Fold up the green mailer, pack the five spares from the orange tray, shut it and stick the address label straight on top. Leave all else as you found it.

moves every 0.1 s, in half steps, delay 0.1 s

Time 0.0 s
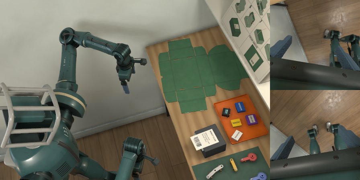C553 R453849404500600500478500402110e424806335 L443828504500600500477500403110e380782543

hold
R500494500 L500494500
R500484500e500484500 L500484500e500484500
R500474500e500472500 L500474500e500470500
R500476500e500474500 L500476500e500472500
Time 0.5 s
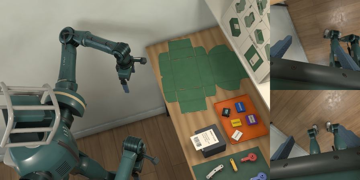C553 R453845404500600500478500402110e424803335 L443825504500600500477500403110e380778543

R500490500 L500488500e500488500
hold
hold
hold
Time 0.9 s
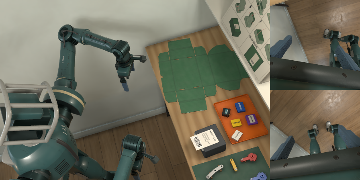C553 R453844404500600500478500402110e424801335 L443823504500600500477500403110e380777543

hold
R499500503503500501500
R496502509505502501500
R491504521510502506500
R487504533517504509500e501510502
